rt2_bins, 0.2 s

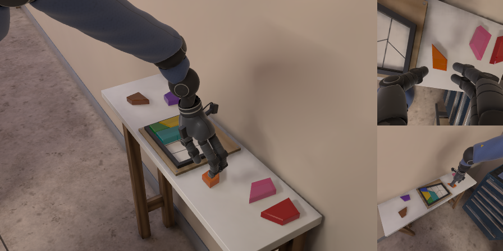R 315 -844 73, 6 -19 -98, -51 -85 13, 54, tips 0 -39 176, 15 38 178, -15 37 178. Base. Camera -515 -1110 820, 76 29 -58, 33 -94 -3

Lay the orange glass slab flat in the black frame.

0 131 124 118 147 137 129 164 128 128 128 128 128 128 128 128 128 128 128 128
